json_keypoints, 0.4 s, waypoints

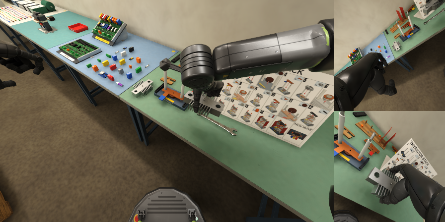R 435 -130 200, -7 -10 -99, 82 -57 0, 87, tips 15 0 125, 24 103 125, 7 100 125, -10 42 56, -22 42 50. L 406 401 317, 0 0 -100, -82 57 0, 30, tips 16 -16 107, 16 -78 108, 6 -44 74, -10 -40 66, -21 -39 59. Base. Head 0 48. Camera 104 2 561, 62 0 -79, 0 -100 0
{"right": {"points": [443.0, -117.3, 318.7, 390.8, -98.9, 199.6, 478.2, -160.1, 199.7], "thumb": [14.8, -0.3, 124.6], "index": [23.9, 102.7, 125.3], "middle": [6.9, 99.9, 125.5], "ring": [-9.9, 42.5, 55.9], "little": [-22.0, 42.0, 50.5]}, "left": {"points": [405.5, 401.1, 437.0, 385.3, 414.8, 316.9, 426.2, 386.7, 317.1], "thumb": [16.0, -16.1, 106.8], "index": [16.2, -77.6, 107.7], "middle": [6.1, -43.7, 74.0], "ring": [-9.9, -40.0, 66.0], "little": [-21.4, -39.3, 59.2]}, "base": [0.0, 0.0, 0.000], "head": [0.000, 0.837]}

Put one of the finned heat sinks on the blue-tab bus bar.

{"right": {"points": [495.3, -90.6, 396.2, 449.1, -77.9, 277.1, 523.9, -130.2, 277.5], "thumb": [14.8, 29.6, 123.6], "index": [23.3, 88.6, 128.0], "middle": [5.9, 82.1, 125.0], "ring": [-10.0, 42.2, 55.8], "little": [-21.4, 41.6, 50.5]}, "left": {"points": [405.9, 401.3, 437.5, 385.8, 415.1, 317.4, 426.9, 386.9, 317.6], "thumb": [15.9, -15.9, 106.6], "index": [16.3, -77.5, 107.6], "middle": [6.1, -43.7, 74.1], "ring": [-9.9, -40.8, 64.4], "little": [-21.3, -39.3, 59.2]}, "base": [0.1, 0.0, 0.000], "head": [0.002, 0.837]}
